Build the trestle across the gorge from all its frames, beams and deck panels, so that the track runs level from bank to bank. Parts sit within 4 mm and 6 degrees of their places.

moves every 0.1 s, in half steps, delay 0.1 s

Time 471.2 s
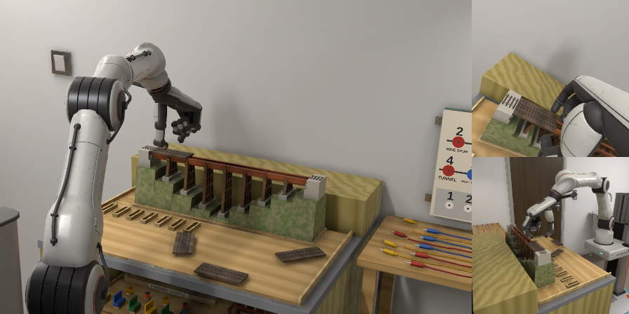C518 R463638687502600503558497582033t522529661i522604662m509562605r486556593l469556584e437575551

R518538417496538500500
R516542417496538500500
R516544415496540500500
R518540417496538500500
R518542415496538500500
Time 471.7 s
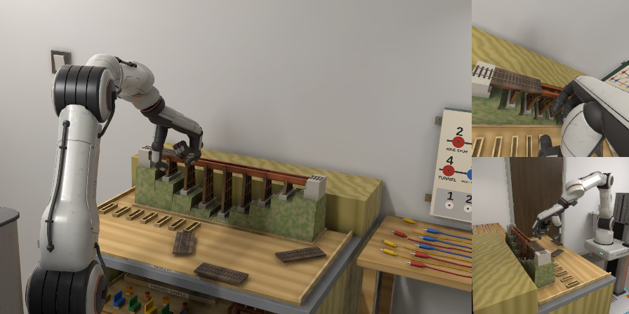C518 R467648665501600502583498556033t522529661i522604662m509562605r486557594l470555585e434568538

R518542415496538500500
R518542415496540500500
R518544419496540500500
R518554419496538500500
R517564423496536502500
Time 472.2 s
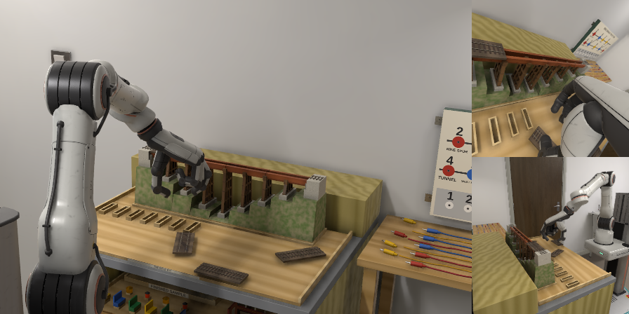C518 R472659643501600501598499522033t522529661i522604662m509562605r486557594l470555585e434565530

R512576436496530502500
R509578455498520500500
R505564475
R503540490498504500500
R500516496
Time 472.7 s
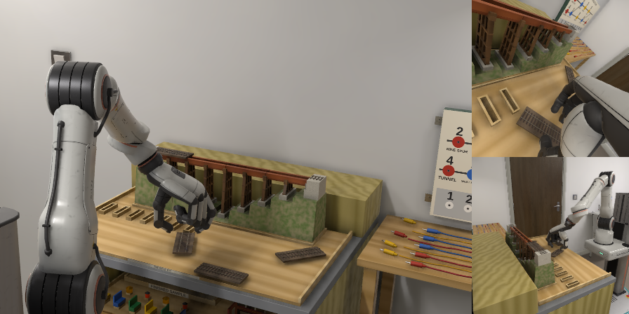C518 R474678629500600500600500500033t522529661i522604662m509562605r486557594l470555585e434565532

hold
hold
R502498498
R502500498
R502510500
R500522500500498498500
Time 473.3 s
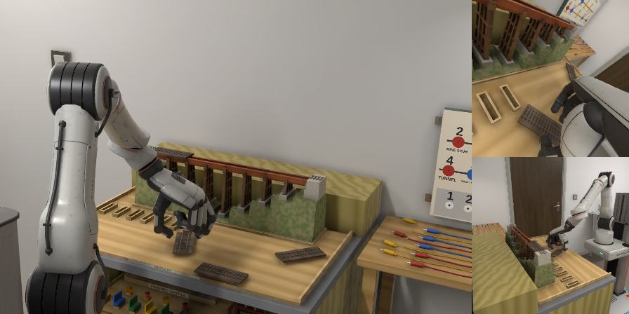C518 R474680629500600499600500499033t522529661i522604662m509562605r486557594l470555585e434566533

R500526498
R500524498t502502495i501498495
R502518498t502505494i501495494
R502512498
R502506498i500496499
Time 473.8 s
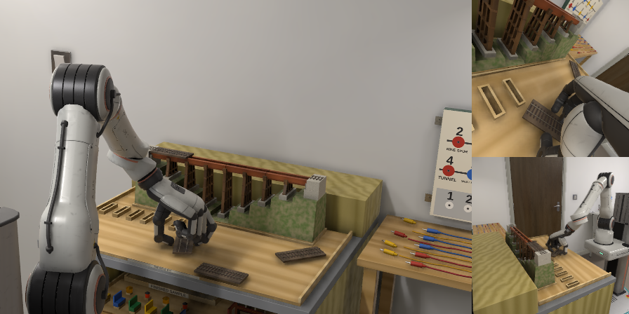C518 R474687629500600499600500500027t523533656i523600657m509562605r486557594l470555585e434567536

R502506498t499498504i500499500
Rt499500503i500497499m500500496r500501496l501501497
Rm500499495r500500496l501501496
R500504496t500501500i500497499r500500496
Rm500500495r500500496l500500497
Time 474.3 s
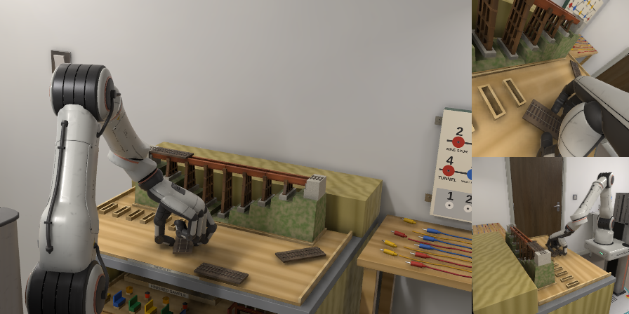C518 R475687629500600499600500500026t523533656i524599656m509561601r486557591l470556581e434567537

R500502496m500500496r500500496l500501497
Rm500500496r500501496l500501497
Rm500501497r500501497l500501497
hold
Rm500501498r499502498
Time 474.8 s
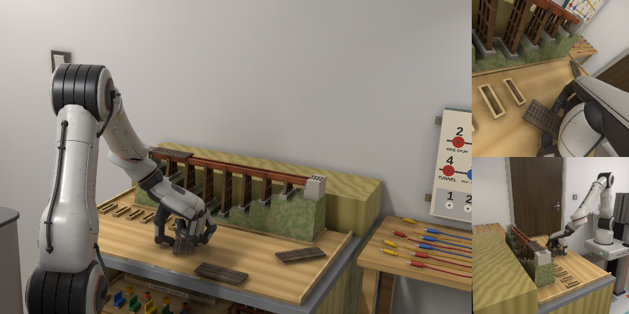C518 R474687629500600499600500500026t523533656i524599656m509562595r486558585l469558576e434567537

R500494496
R500486496
R500476498t500502499i500498500
R502474498
R502482498
hold
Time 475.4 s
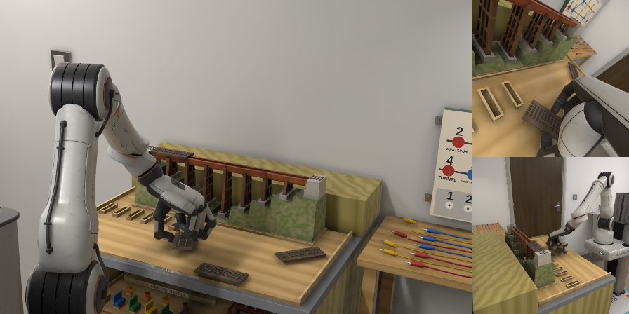C518 R474683628500600499600500500027t523532656i524599656m509562594r485559584l469558576e434566535

hold
hold
R500486502
R503470508500496500500
R507448523500484500500
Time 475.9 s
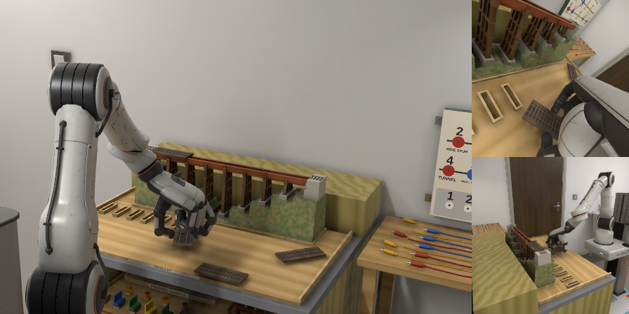C518 R475681629501600499600499501027t523533656i524599656m509562594r485559584l469558576e434566534

R513436539500474502500
R515430555500466502500
R515436561500462500500
R515440561502462500500
R518440562502462500500t501503499
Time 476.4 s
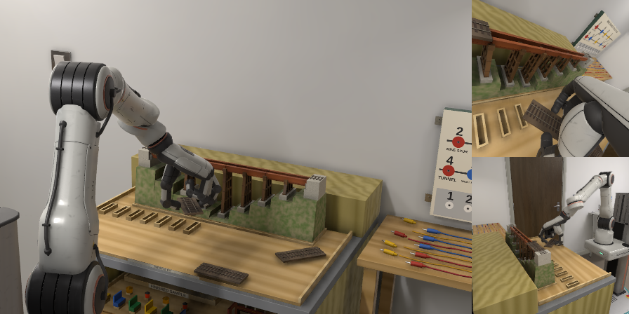C518 R478664643500600498596500528027t523533656i524599656m509562594r485559584l469558576e435565532

R518442562502462502500
R516444563502462502500
R518444562502462500500
R518442562504462500500
R516444563504462502500
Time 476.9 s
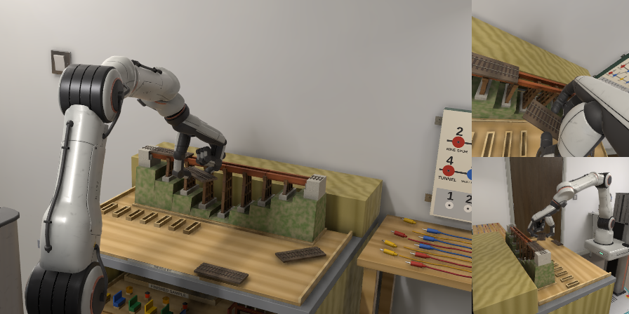C518 R482649661500600497579502561027t524533656i524599656m509562594r485559584l469558576e438567536

R516444563502460502500
R518448562502460502500
R515460561504462502500
R515492555504468502500
R511522545502472502500
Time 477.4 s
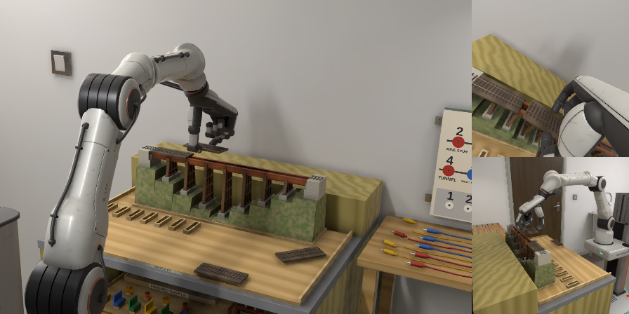C518 R486637678500600498552502585026t524533656i524599656m509562594r485559584l469558576e444573547

R507536527502484502500
R503530508
R500518498504500502500
R500506496502500500500
hold
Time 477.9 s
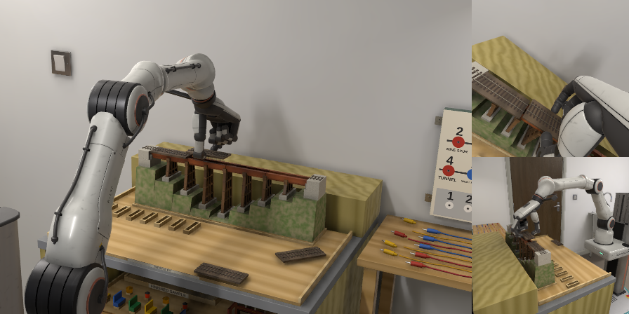C518 R488644683500600498543502590027t524533656i524599656m509562594r485559584l469558576e448577553

hold
R500502498504500500500
R500506498
R500508500
R502510502502500500500
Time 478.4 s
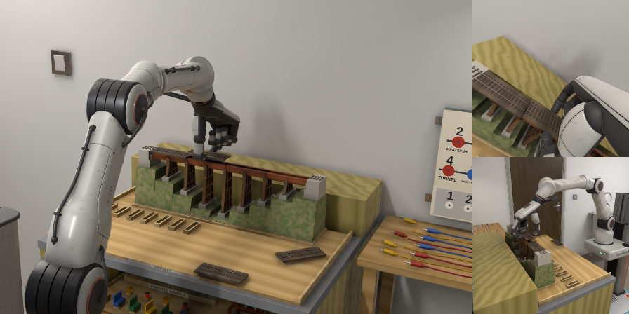C518 R488645683500600500543500590027t524533656i524599656m509562594r485559584l469558576e447577552

R502512502
R502510500
R500510500
R498508498
hold
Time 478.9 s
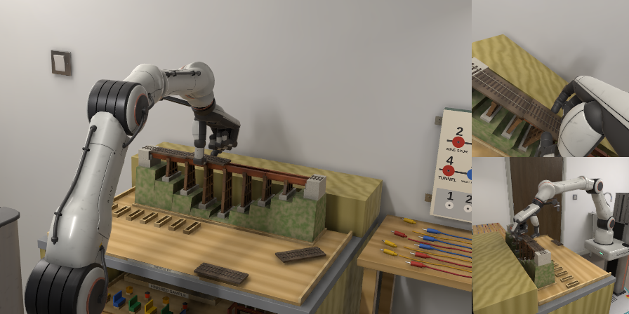C518 R488648684500600500543500590026t524533656i524599656m509562594r485559584l469558576e447577553

R500500498
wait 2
R500498498t500502500
R500496498t500501500i500499500
Rt500499500i500501500
Rt500498500
Rt500498500i500502500
Rt500497502i500503502
Rt498496505i499504505
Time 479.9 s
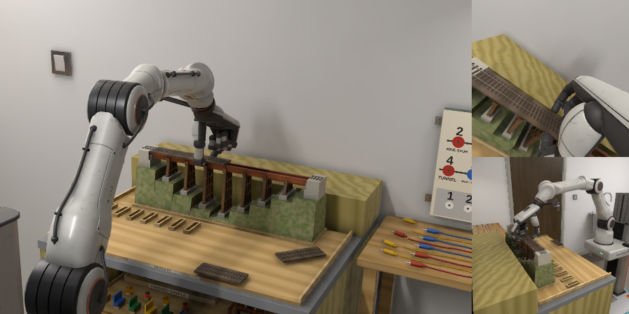C518 R488648684500600500543500590029t523531656i523600657m509562594r485559584l469558576e447577553

Rt498498504m500499505r500498504l501498503
R500496496m500499508r500497505l501498504
R500486496m500500508r500497505l501498504
R502470496m500500506r500499504l501499503
R502446486t501500500l500500502
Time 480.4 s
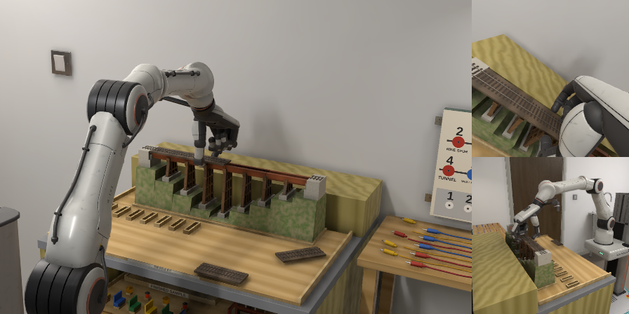C518 R488647684500600500543500590033t521528660i522604662m509561601r486556589l470555580e447577553

R505434471m500500502r500500503l501500503
R507450441r500500503
R512484412r500501502l501500502
R514512398r500501501
R513528394
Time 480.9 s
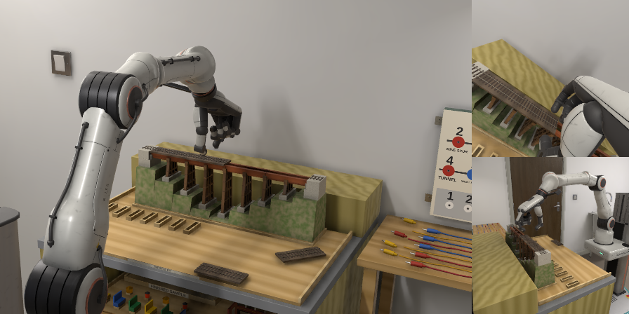C518 R489637673500600501543499590033t522529660i522604662m509562605r486556593l470555584e445570542

R514538396
R514538396
R514536396
R512536396
R512536398496500500500
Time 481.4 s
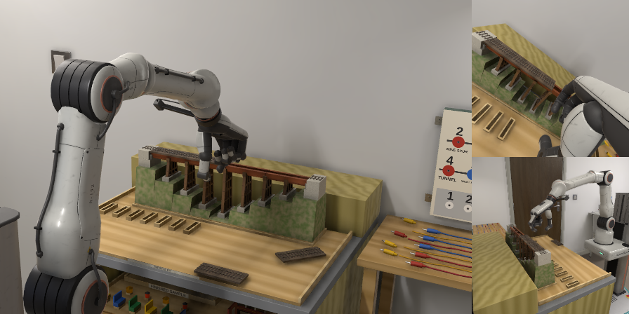C518 R493646644500600502543498590033t522529660i522604662m509562605r486557594l470555584e439562519

R512536398
R514538396
R514536398
R514538396
R512538400
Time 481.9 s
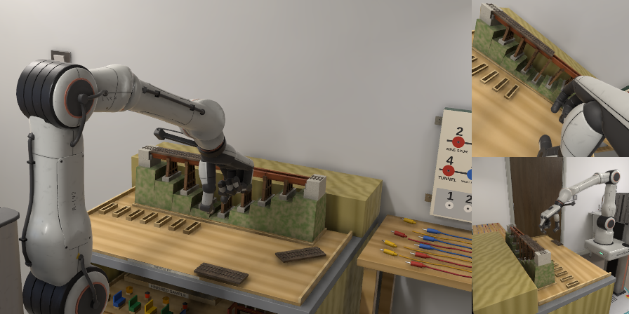C518 R496656616500600501543499590033t522529660i522604662m509562605r486557594l470555584e431560502

R512548402
R512556412
R510570432
R507572457
R505562475496500500500
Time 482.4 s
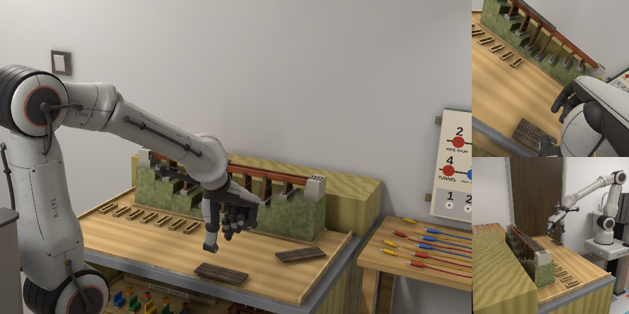C518 R499670592500600501543499590033t522528660i522604662m509562605r486557594l470555584e423561494

R501538492
R500518498
hold
hold
hold
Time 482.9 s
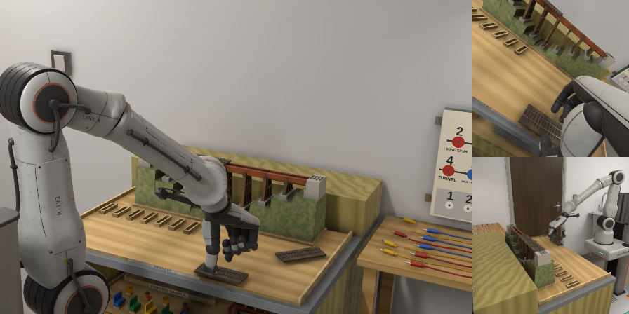C518 R499680589500600499543501590033t522528660i522604662m509562605r486557594l470555584e425561497

hold
hold
R500500502
hold
hold
hold
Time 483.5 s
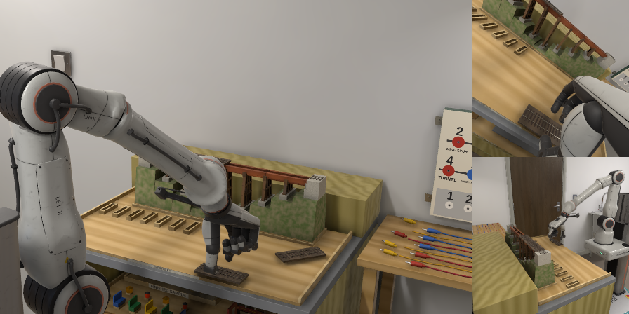C518 R499680589500600499543501590033t522528660i522604662m509562605r486557594l470555584e426561497

R500510500
R502522500
R500528498
R500526498t501503495i501497495
R500518500t501505494i501495495
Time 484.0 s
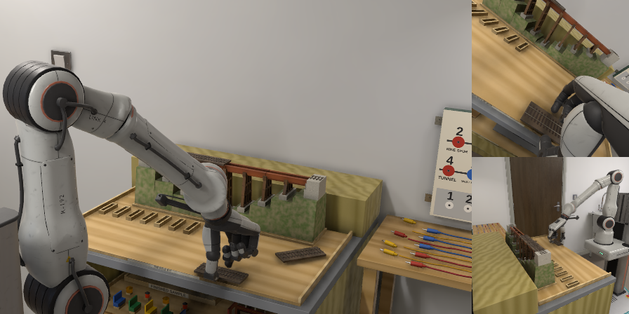C518 R499685589500600499543501590033t522529660i523604661m509562605r486557594l470555584e428561499

R502512500i501495496
R500508498t500503498i500496499
R500508498t499498503i500499499
R500506498500502500500t499500503i500497499m500500498r500500498l500501499
Rm500500495r500500496l501500496
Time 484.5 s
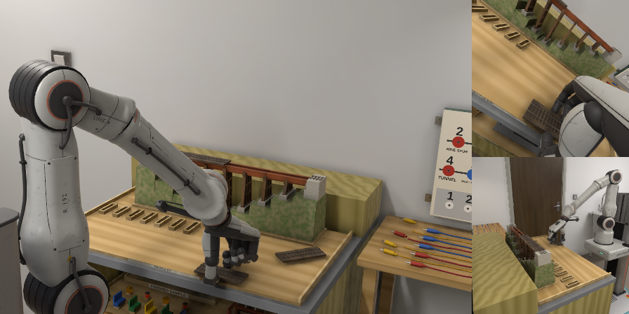C518 R499687589500600500544500590028t522531656i524599656m509562605r486557593l470555584e430561501

R498502498t501503500r500500496l501500496
R498500498m500500495r500500496l501501496
Rm500500496r500500496l500501497
Rt501502499i500498500m500500496r500501496l500501497
Rm500501497
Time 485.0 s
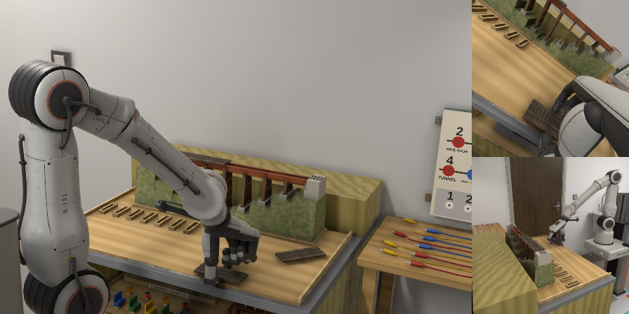C518 R499687589500600499544501590027t523532657i524599656m509562597r486557587l470556578e429561501

Rr500502498l500501498
R500500498t500502499m500501498
R500492498
R500484498
R502476500
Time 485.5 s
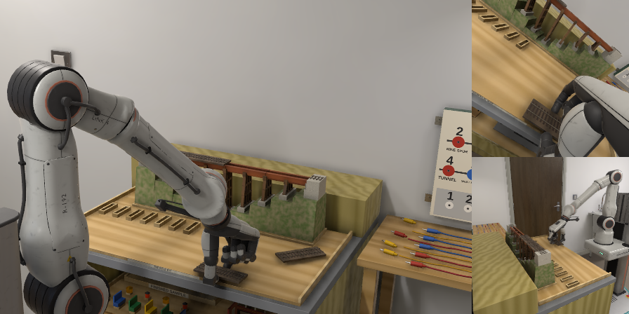C518 R499686589500600499544501590027t523532657i524599656m509563594r486559584l469558576e429561500

R500476500
R500484500
hold
hold
R500498500
hold
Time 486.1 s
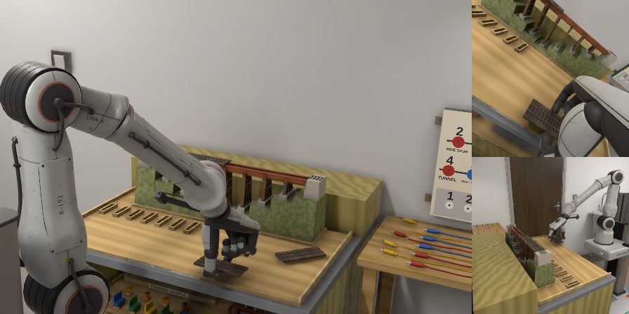C518 R499683589500600499544501590027t523532657i524599656m509563594r486559584l469558576e427561498

R500496500
R500486500
R502470504
R504448518
R507432537
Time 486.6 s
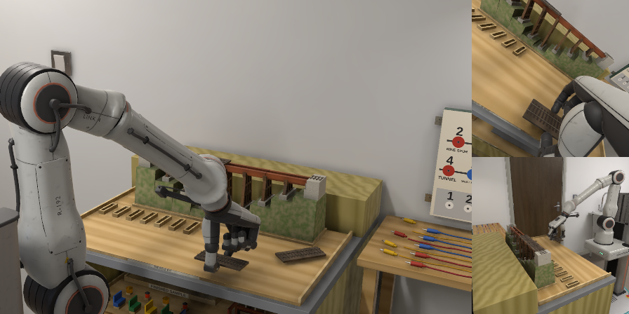C518 R499678590500600499544501590027t523532657i524599656m509563594r486559584l469558576e425561497

R512428563
R516436583
R519448594
R520456596
R518458601
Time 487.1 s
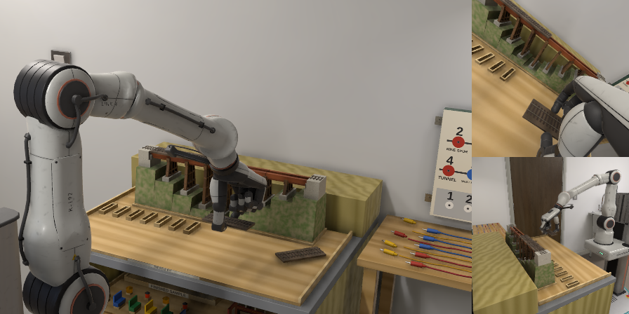C518 R503661610500600498544502590027t523532657i524599656m509563594r486559584l469558576e431560502

R518458601504498500500
R518458599
R520456598
R518456599
R518458599
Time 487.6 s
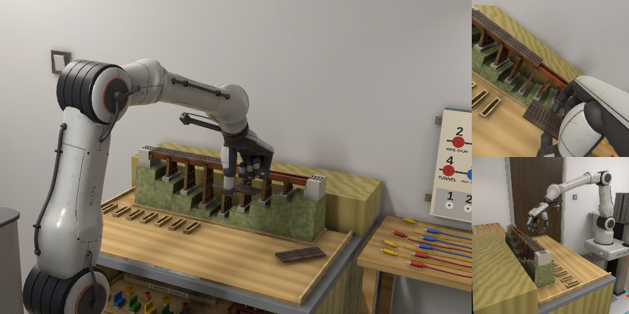C518 R509650638500600499543502590027t523532657i524599656m509563594r486559584l469558576e443563520

R518458599
R520460598
R519474590
R516488581
R510506553
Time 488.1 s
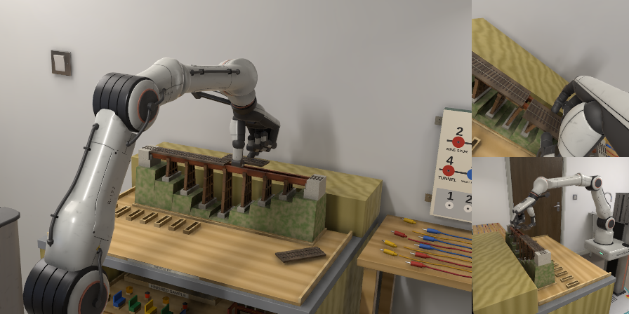C518 R514641665499600498543502590027t523532657i524599656m509563594r486559584l469558576e453572541

R505518522
R500512504
R500504498
hold
hold
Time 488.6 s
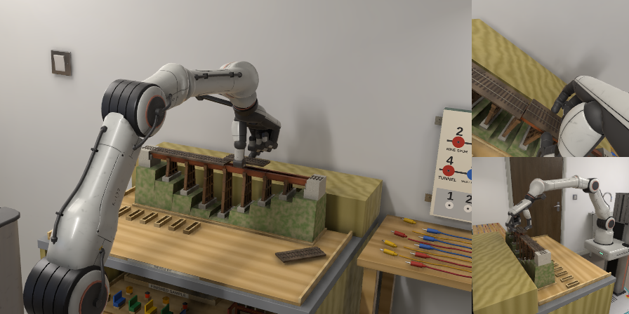C518 R515644671500600500543500590027t523532657i524599656m509563594r486559584l469558576e456576547

hold
hold
R500498496
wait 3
R502500496504498498500
R502504496505496495500
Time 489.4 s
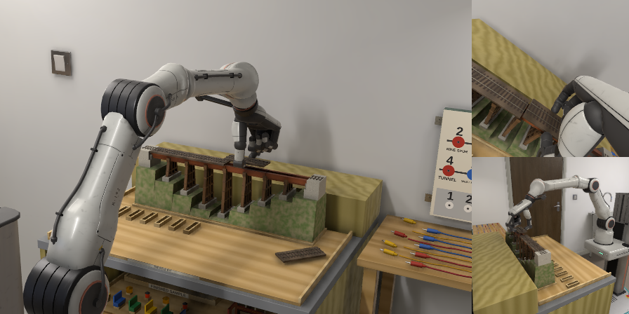C518 R515644670500600500543500590027t523532657i524599656m509563594r486559584l469558576e456576547

R502508498506498497500
R502510502
R502512504
R500512504
R498510500
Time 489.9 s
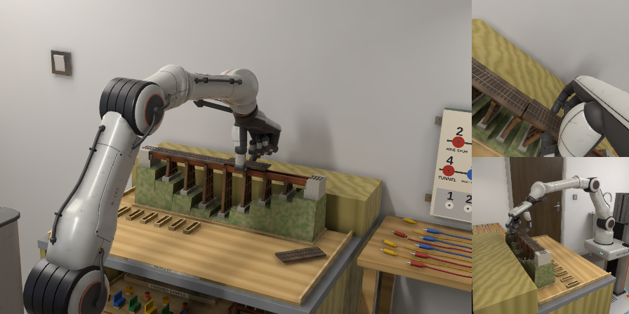C518 R516647671502600503542496591027t523532657i524599656m509563594r486559584l469558576e455575546

R498506498
R498502498
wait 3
R500498496t500501500i500499500
Rt500499500i500499500
Rt500499501i500501500
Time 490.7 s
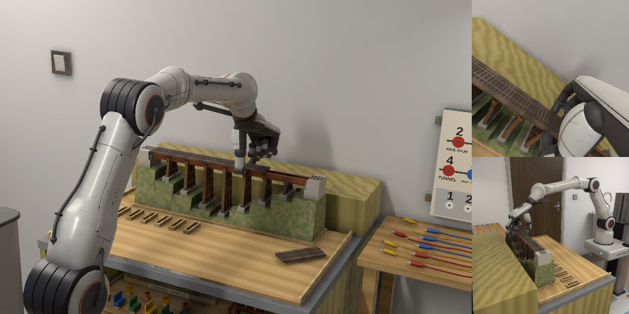C518 R515649671502600503542496591027t523532657i524599656m509563594r486559584l469558576e455575546

R500498498t498499502i500502500
Rt498498506i499503502
hold
Rt499499502i499503505m500499503r500499502l500499502
Rt499500499m500499507r500499503l500500504
R500494498t500500498m500500508l500500504
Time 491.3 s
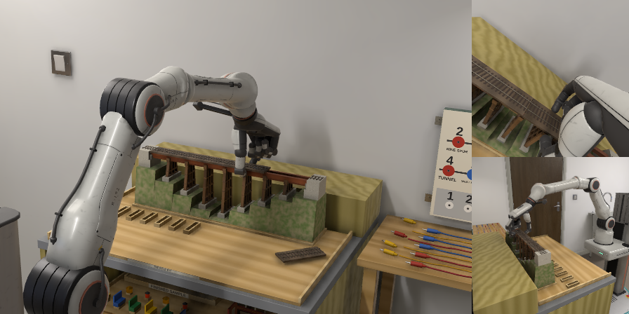C518 R515649671502600503542496591032t521529662i523603659m509563594r486558585l469557576e455575546

R500484498t502499499m500500507r500500503l500500504
R502470496r500500503
R507450487500496500500t501499500m500500503r500500503l500500502
R513440472500490500500r499500503l501500502
R528456448500480500500m500500501r499500503
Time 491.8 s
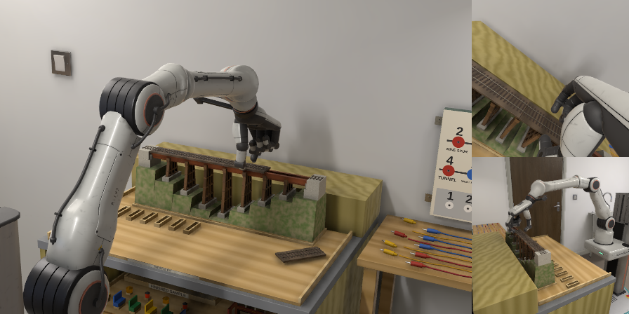C518 R516643670502600503541496591033t523529661i522604662m509562604r486558590l469557582e455575545

R542488428498470502500l501499501
R552516417498464502500r500499502l500499501
R554534417498462502500
R554542415496464502500l501499501
R554546413496464502500
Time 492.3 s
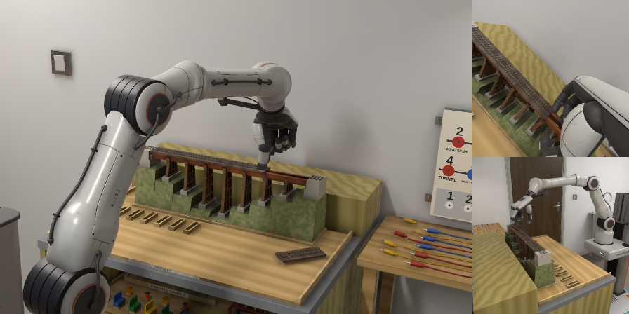C518 R527641653501600503515497599033t523529661i522604662m509562605r486557594l469556584e460572537

R552546413496462502500
R552544417496464502500
R552550417496466500500
R549560422496466500500
R540574433496470502500
